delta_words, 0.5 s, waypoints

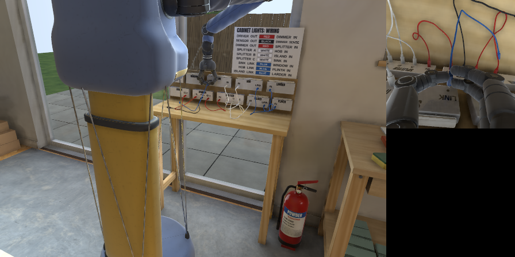R 106 370 1767, 4 99 11, -94 0 34, 1, tips 0 -14 159, 15 8 160, -15 11 161. Camera 1377, 1 37 93, 100 -1 0

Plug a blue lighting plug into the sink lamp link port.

R right 4 up 1 away 12 tipnear 1 cw 2 close 1t500518488i500487492m500484491
